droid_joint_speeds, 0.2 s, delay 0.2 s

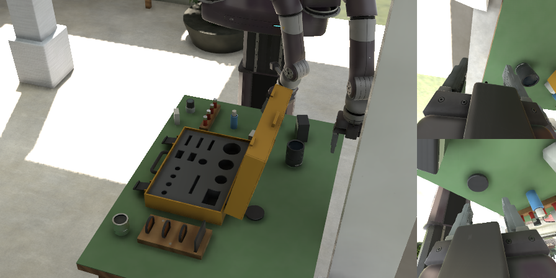R joints -56 66 21 77 2 40 1, 238 86 72, -24 -33 -91, 80 -60 0, 60. L joints 21 56 16 79 0 29 -22, 487 356 148, 0 -1 -100, 0 -100 1, 71. Torso joints 974. Base. Camera 1741 305 1177, -74 -22 -64, -29 96 0

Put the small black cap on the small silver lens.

[-0.02, 0.10, -0.02, -0.09, 0.00, 0.01, -0.01, 0.36, 0.00, 0.00, 0.00, 0.00, 0.00, 0.00, -0.01, 0.24, 0.000, 0.000, 0.000, 0.00]
